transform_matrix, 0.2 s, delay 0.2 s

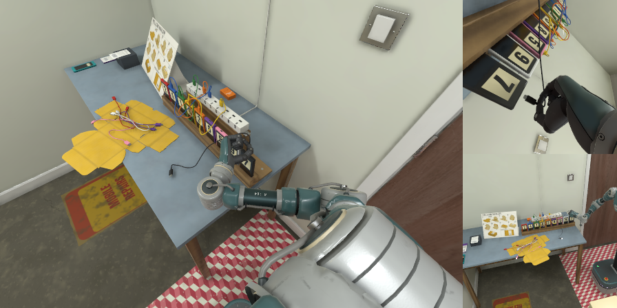R 433 -397 1001, -15 -99 2, 99 -15 5, 0, tips 17 38 107, 19 51 108, 6 45 63, -10 43 56, -22 42 50. Base. Head -39 50. Camera 111 -53 1508, 49 -40 -77, -63 -77 0
matrix: 0.050 0.987 -0.154 0.433 -0.025 -0.153 -0.988 -0.397 -0.998 0.053 0.017 1.001; gripper: 0.000; thumb: 0.017 0.038 0.107; index: 0.019 0.051 0.108; middle: 0.006 0.045 0.063; ring: -0.010 0.043 0.056; little: -0.022 0.042 0.050
base: 0.000 0.000 0.000
head: -0.688 0.878

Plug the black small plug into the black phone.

matrix: 0.050 0.985 -0.163 0.433 -0.037 -0.161 -0.986 -0.397 -0.998 0.055 0.028 1.000; thumb: 0.019 0.047 0.102; index: 0.021 0.043 0.103; ring: -0.010 0.044 0.055; little: -0.022 0.042 0.051
